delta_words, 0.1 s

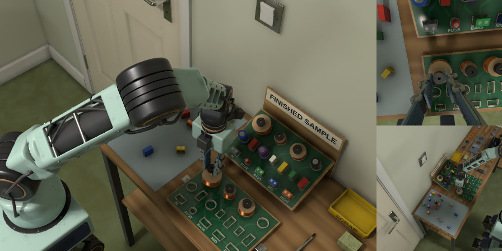R 52 1050 717, 0 100 0, 79 0 -62, 24. Base. Camera 1131, -1 77 63, 100 1 0

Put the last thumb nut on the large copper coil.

R right 1 down 3 near 2 ccw 2 close 24 B500500500
